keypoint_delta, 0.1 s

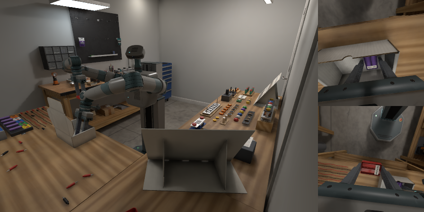R -593 375 1198, 0 100 0, 81 0 -59, 72. L -506 547 904, -22 93 -30, 81 -1 -59, 57. Base. Camera 569, 0 36 93, 100 1 0

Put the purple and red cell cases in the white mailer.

R500500500504499497496499503 L501497500500500500500500500 B500500500
